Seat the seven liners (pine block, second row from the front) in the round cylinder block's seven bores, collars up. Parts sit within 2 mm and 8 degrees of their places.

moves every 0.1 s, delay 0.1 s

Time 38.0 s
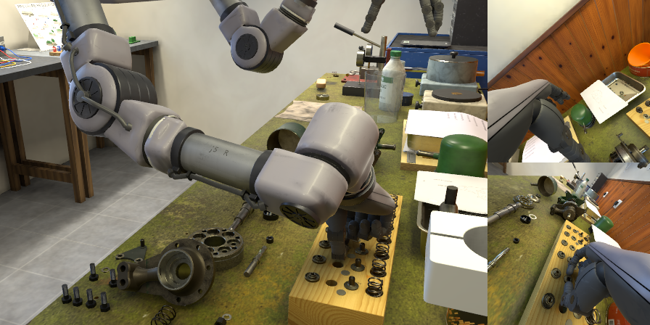C520 R538587400500600500552500585003t515536607i522563609m505544571r489541563l473538557e458536411 L573517481500600500407500537096t515512623i526395624m505394625r484394622l460398603e509532519

R500498500l500500499
R500495501
R501490501t501502499i500496498r500500499
R499486501500501501500t501504499m500500499
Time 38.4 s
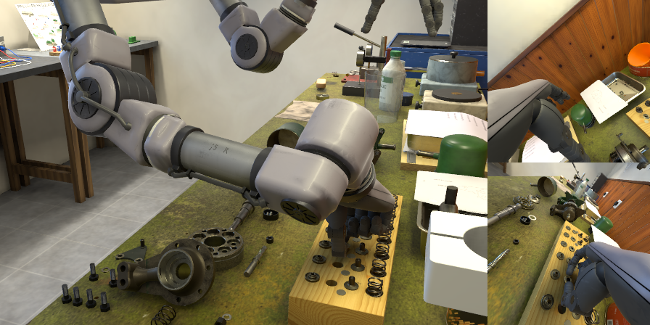C520 R538586400500600500552500585002t515536608i522563609m505544570r489541562l473538556e458536411 L573517481500600500407500537096t515512623i526395624m505394625r484394622l460398603e509532519

R490483503498505502500i500495498m500500498l500500499
R479485506497509504500t501505498r500500499
R467489509496511506500t501506497i500494498m500500498r500500498l500501499
R461492509495512507500t501507496i500493497l500501499
